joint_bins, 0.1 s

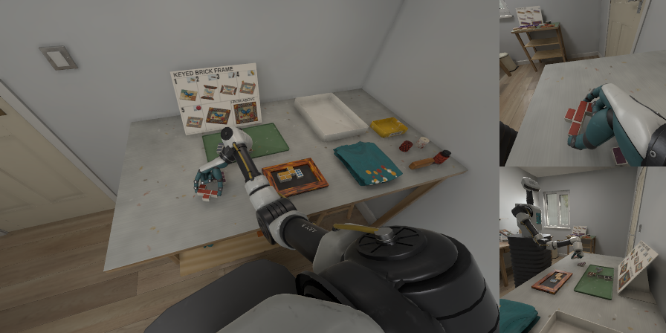R joints 34 5 73 58 -104 -26, 483 -88 57, -52 38 -76, 59 81 0, 49, tips 15 3 125, 15 90 125, 6 45 62, -10 42 56, -22 42 51. Torso joints 366. Base. Camera 74 -35 663, 56 -32 -77, -48 -88 1

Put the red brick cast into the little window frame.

128 128 128 128 128 128 89 128 128 128 128 128 128 128 128 128 128 128 128 128 128 128 128 128 128 128
